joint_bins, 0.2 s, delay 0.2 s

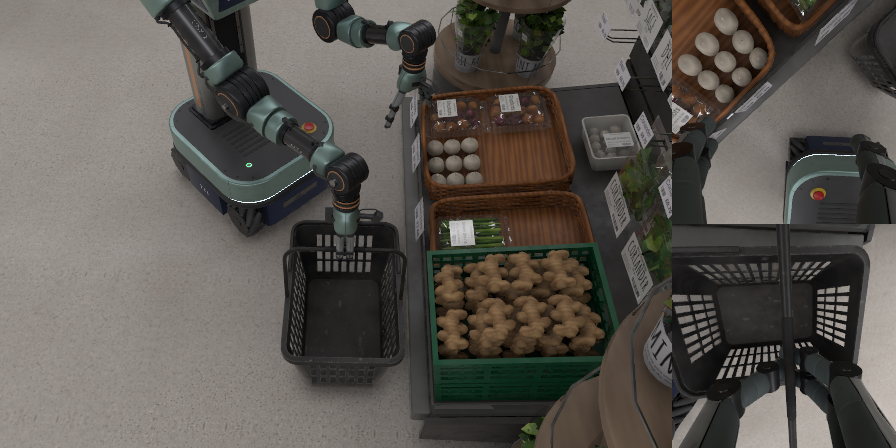R joints 39 -8 50 -14 -83 50, 638 -189 398, 12 -12 -99, 71 -68 17, 0, tips 0 0 143, 12 4 145, -12 4 145. L joints 6 0 109 0 -114 90, 432 238 443, 0 0 -100, 0 -100 0, 126, tips 0 75 145, 12 -74 147, -12 -74 147. Torso joints 342. Camera 1207 -743 1556, -44 41 -80, 67 74 0

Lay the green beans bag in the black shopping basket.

128 128 129 128 128 128 0 128 128 128 128 128 128 128 128 128 128 128 128 128 128 128 255 128 128 128 128 128 128 128 128 128 128
